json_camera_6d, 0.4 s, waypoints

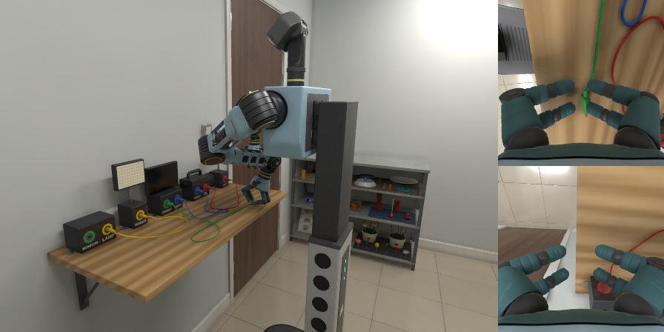R 29 18 1579, 0 97 23, -43 21 -88, 33, tips 19 -25 109, 19 25 110, -19 25 110, -19 -25 109. L 14 169 1316, -37 90 24, -83 -43 34, 14, tips 19 15 109, 19 -15 109, -19 -15 109, -19 15 109. Base. Camera 472, 0 -97 -22
{"right": {"position": [0.029, 0.018, 1.579], "rotation": [0.903, 0.095, -0.420, -0.430, 0.205, -0.879], "gripper": 0.033, "thumb": [0.019, -0.025, 0.109], "index": [0.019, 0.025, 0.110], "middle": [-0.019, 0.025, 0.110], "ring": [-0.019, -0.025, 0.109]}, "left": {"position": [0.014, 0.169, 1.316], "rotation": [-0.413, 0.077, -0.907, -0.834, -0.432, 0.343], "gripper": 0.014, "thumb": [0.019, 0.015, 0.109], "index": [0.019, -0.015, 0.109], "middle": [-0.019, -0.015, 0.109], "ring": [-0.019, 0.015, 0.109]}, "base": [0.000, 0.000, 0.000]}

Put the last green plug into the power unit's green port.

{"right": {"position": [0.029, 0.017, 1.579], "rotation": [0.903, 0.095, -0.420, -0.430, 0.206, -0.879], "gripper": 0.033, "thumb": [0.019, -0.025, 0.109], "index": [0.019, 0.025, 0.110], "middle": [-0.019, 0.025, 0.110], "ring": [-0.019, -0.024, 0.109]}, "left": {"position": [0.011, 0.175, 1.318], "rotation": [-0.413, 0.076, -0.908, -0.834, -0.431, 0.344], "gripper": 0.014, "thumb": [0.019, 0.015, 0.109], "index": [0.019, -0.015, 0.109], "middle": [-0.019, -0.015, 0.108], "ring": [-0.019, 0.015, 0.110]}, "base": [0.000, 0.000, 0.000]}
